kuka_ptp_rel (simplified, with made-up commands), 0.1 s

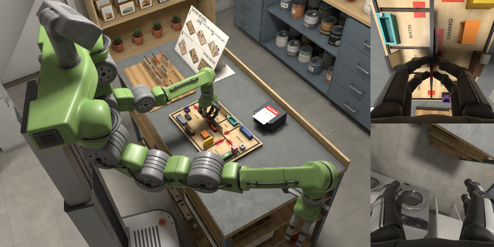R joints 26 52 38 18 128 137 62, 624 -466 298, 0 0 -100, 76 64 0, 126, tips 18 -74 147, 18 74 147, -18 74 147, -18 -74 147. L joints 12 -12 68 38 39 -115 44, 509 287 68, 1 -1 -100, -95 -31 -1, 5, tips 18 9 147, 18 -12 146, -18 -12 146, -18 9 146. Torso joints 796. Base. Camera 244 -926 1353, 8 68 -73, 97 -21 -10

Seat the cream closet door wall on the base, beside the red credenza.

R: PTP_REL {A1 0.01, A2 -0.04, A3 0.06, A4 0.01, A5 -0.01, A6 0.02, A7 -0.03}
L: PTP_REL {A1 -0.03, A2 -0.13, A3 0.56, A4 -0.04, A5 0.31, A6 -0.57, A7 0.34}
L: GRIP(11.3)
L: SET_thumb({thumb_x 0.0, thumb_y 3.8, thumb_z 0.0})
L: SET_index({index_x 0.0, index_y -3.0, index_z 0.0})
L: SET_middle({middle_x 0.0, middle_y -3.4, middle_z 0.1})
L: SET_ring({ring_x 0.0, ring_y 2.8, ring_z 0.0})
